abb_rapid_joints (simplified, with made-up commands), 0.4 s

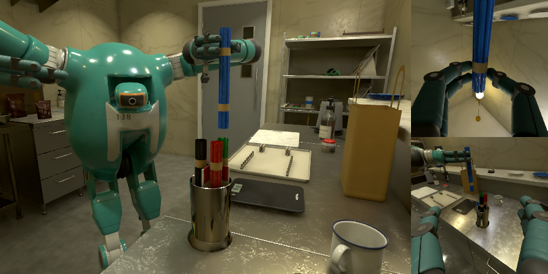R joints -49 133 28 84 43 66 150, 505 -297 352, 39 91 -15, 92 -39 -1, 126, tips 0 -75 146, 12 74 147, -12 74 147. L joints 97 56 -77 120 6 -65 5, 585 24 417, 94 -33 -2, 33 94 0, 19, tips 0 18 145, 12 -18 146, -12 -18 146. Torso joints 481. Base. Camera 1012 -350 350, -77 59 -23, 61 80 1
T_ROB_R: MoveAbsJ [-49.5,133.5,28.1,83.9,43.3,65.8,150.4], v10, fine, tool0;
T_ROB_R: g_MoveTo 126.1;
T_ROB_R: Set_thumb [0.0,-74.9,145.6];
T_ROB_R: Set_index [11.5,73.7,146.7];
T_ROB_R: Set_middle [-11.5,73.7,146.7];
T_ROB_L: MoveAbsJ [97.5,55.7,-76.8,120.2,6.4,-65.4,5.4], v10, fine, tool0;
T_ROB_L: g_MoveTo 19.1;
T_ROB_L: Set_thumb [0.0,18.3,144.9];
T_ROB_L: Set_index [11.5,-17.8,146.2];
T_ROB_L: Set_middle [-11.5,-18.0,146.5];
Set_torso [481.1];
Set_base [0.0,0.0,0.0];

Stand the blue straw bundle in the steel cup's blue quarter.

T_ROB_R: MoveAbsJ [-49.2,133.3,28.0,84.1,43.2,65.7,150.4], v10, fine, tool0;
T_ROB_R: Set_index [11.5,73.6,146.8];
T_ROB_R: Set_middle [-11.5,73.6,146.8];
T_ROB_L: MoveAbsJ [99.1,46.8,-77.2,113.4,4.9,-67.6,5.4], v150, fine, tool0;
T_ROB_L: g_MoveTo 4.2;
T_ROB_L: Set_thumb [0.0,10.3,142.3];
T_ROB_L: Set_index [11.5,-11.7,144.2];
T_ROB_L: Set_middle [-11.5,-11.0,144.3];
Set_base [0.0,0.1,0.0];
